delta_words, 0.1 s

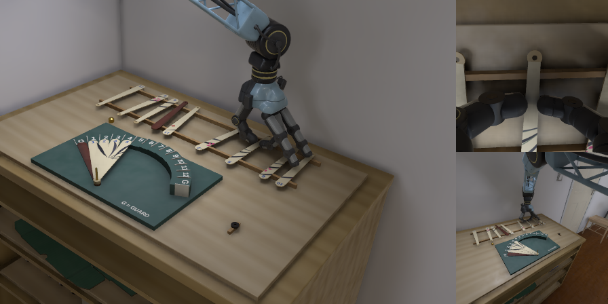R 126 668 1136, 3 100 -4, 78 -4 -62, 9, tips 0 -17 158, 30 124 157, 0 15 160, -30 124 157. Camera 1472, 4 52 85, 100 -7 0

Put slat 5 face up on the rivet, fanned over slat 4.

R left 1 up 3 tipnear 1 tipright 2 close 3t500501499i500499501m500496498r500498502
